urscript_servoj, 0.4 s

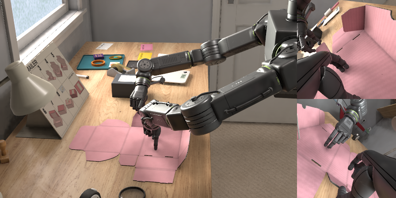R joints 55 25 -55 47 107 -70 -86, 591 -128 798, 2 25 -97, 5 97 25, 25, tips 14 13 90, 13 65 92, 5 36 62, -9 34 55, -18 33 50. L joints 67 29 -97 81 96 -37 -39, 508 26 764, 1 -1 -100, -18 98 -1, 61, tips 12 -1 104, 19 -74 105, 5 -75 105, -8 -34 55, -18 -33 49. Torso joints 702. Base. Camera 285 1382 1590, 16 -89 -43, -99 -17 -2
servoj([0.9513, 0.4341, -0.9606, 0.8275, 1.8679, -1.2146, -1.4951]) # right
rq_move(176) # right
set_thumb([0.014, 0.013, 0.090]) # right
set_index([0.013, 0.065, 0.092]) # right
set_middle([0.005, 0.036, 0.062]) # right
set_ring([-0.009, 0.034, 0.055]) # right
set_little([-0.018, 0.033, 0.050]) # right
servoj([1.1722, 0.5095, -1.6896, 1.4086, 1.6785, -0.6423, -0.6783]) # left
rq_move(63) # left
set_thumb([0.012, -0.001, 0.104]) # left
set_index([0.019, -0.074, 0.105]) # left
set_middle([0.005, -0.075, 0.105]) # left
set_ring([-0.008, -0.034, 0.055]) # left
set_little([-0.018, -0.033, 0.049]) # left
set_torso([0.702])
set_base([0.000, 0.000, 0.0000])

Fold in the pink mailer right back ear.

servoj([0.9541, 0.4283, -0.9665, 0.8425, 1.8721, -1.2102, -1.4744]) # right
rq_move(186) # right
set_thumb([0.016, 0.016, 0.089]) # right
set_index([0.013, 0.066, 0.092]) # right
set_little([-0.018, 0.033, 0.049]) # right
servoj([1.1577, 0.4937, -1.6991, 1.3807, 1.6765, -0.6445, -0.6911]) # left
rq_move(68) # left
set_thumb([0.012, -0.004, 0.105]) # left
set_index([0.020, -0.076, 0.106]) # left
set_middle([0.005, -0.076, 0.105]) # left
set_torso([0.700])
set_base([0.000, 0.000, 0.0003])
